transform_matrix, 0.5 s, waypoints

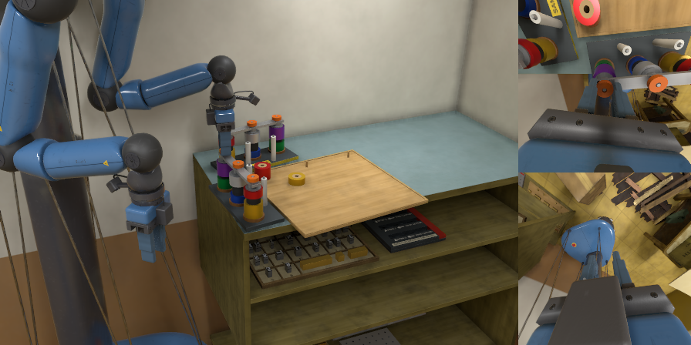R 240 -239 123, 0 0 -100, -15 -99 0, 30. L 262 243 139, 0 0 -100, 38 -93 0, 29. Base. Camera 670 -1160 808, -19 87 -46, 98 21 -1
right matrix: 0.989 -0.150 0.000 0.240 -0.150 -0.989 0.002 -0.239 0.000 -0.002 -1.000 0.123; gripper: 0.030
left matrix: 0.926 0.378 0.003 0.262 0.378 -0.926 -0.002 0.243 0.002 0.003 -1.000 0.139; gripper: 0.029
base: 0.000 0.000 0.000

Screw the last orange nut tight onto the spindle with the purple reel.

right matrix: 0.989 -0.150 0.000 0.240 -0.150 -0.989 0.001 -0.239 0.000 -0.001 -1.000 0.123
left matrix: 0.929 0.369 0.003 0.261 0.369 -0.929 -0.001 0.244 0.002 0.002 -1.000 0.139; gripper: 0.044
